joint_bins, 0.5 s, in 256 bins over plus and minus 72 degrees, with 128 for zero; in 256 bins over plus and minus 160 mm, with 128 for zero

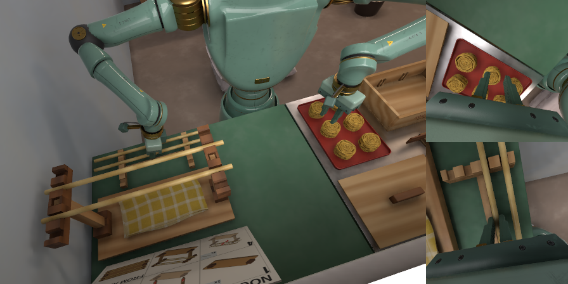R joints 95 83 -109 123 -149 94 100, 381 -451 25, 5 -29 -95, -99 -15 0, 11. L joints 118 40 -114 127 115 -84 45, 406 149 117, 2 -1 -100, -90 -43 -1, 30. Torso joints 239. Base. Camera 825 -229 731, -54 0 -84, 13 99 -9

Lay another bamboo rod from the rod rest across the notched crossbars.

146 131 147 132 133 166 99 0 128 128 128 128 128 128 128 71 128 128 128 128
